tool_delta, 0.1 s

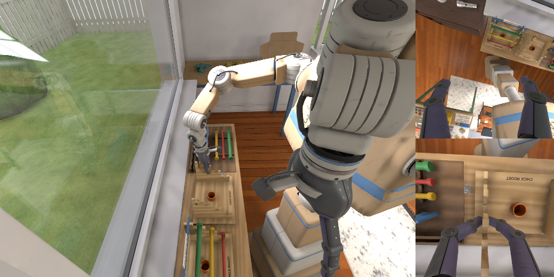R -30 813 680, 18 98 -2, -2 -1 -100, 3, tips 0 -10 145, 0 10 145. L 129 338 167, 0 100 0, -30 0 95, 126, tips 0 75 146, 0 -74 147. Base. Camera 1800, -3 67 75, 100 4 0

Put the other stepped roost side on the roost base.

R500501501500500500497t500504498i500493497 L500500500500500500500 B500500500
